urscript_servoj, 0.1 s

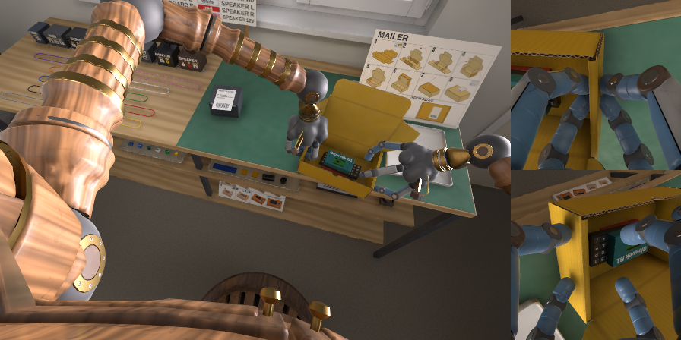R joints 78 65 -100 111 91 -64 -6, 598 -247 843, 11 60 -79, 80 42 43, 79, tips 0 -50 179, 49 0 179, 0 49 179, -51 -1 179. L joints 21 94 -117 100 89 -56 24, 637 -19 826, 3 -11 -99, -57 82 -11, 14, tips 0 17 176, 17 -1 176, 1 -16 176, -16 1 175. Torso joints 308. Base. Camera 103 15 1537, 50 14 -86, 26 -97 0
servoj([1.3603, 1.1289, -1.7531, 1.9362, 1.5892, -1.1114, -0.1026]) # right
rq_move(151) # right
set_thumb([0.000, -0.050, 0.179]) # right
set_index([0.049, 0.000, 0.179]) # right
set_middle([0.000, 0.049, 0.179]) # right
set_ring([-0.051, -0.001, 0.179]) # right
servoj([0.3603, 1.6456, -2.0445, 1.7507, 1.5478, -0.9764, 0.4148]) # left
rq_move(237) # left
set_thumb([0.000, 0.017, 0.176]) # left
set_index([0.017, -0.001, 0.176]) # left
set_middle([0.001, -0.016, 0.176]) # left
set_ring([-0.016, 0.001, 0.175]) # left
set_torso([0.308])
set_base([0.000, 0.000, 0.0000])

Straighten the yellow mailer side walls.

servoj([1.3547, 1.1269, -1.7527, 1.9352, 1.5879, -1.1097, -0.0998]) # right
set_thumb([0.000, -0.049, 0.178]) # right
set_index([0.049, 0.000, 0.178]) # right
set_middle([0.000, 0.050, 0.179]) # right
set_ring([-0.050, 0.000, 0.179]) # right
servoj([0.3610, 1.6461, -2.0431, 1.7514, 1.5491, -0.9759, 0.4145]) # left
rq_move(255) # left
set_thumb([0.000, 0.010, 0.172]) # left
set_index([0.007, 0.001, 0.171]) # left
set_middle([0.000, -0.006, 0.170]) # left
set_ring([-0.008, 0.000, 0.171]) # left
set_base([0.000, 0.000, 0.0003])
